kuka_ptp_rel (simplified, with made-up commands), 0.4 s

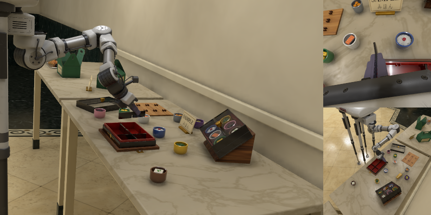R joints -18 107 105 130 124 93 -125, 660 -227 95, 70 12 -71, 17 -99 0, 4. Torso joints 608. Base. Camera -16 -1669 543, 47 85 -25, 88 -46 11

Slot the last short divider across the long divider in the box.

PTP_REL {A1 5.83, A2 -1.51, A3 1.09, A4 2.15, A5 3.25, A6 -0.54, A7 0.66}
GRIP(0.0)
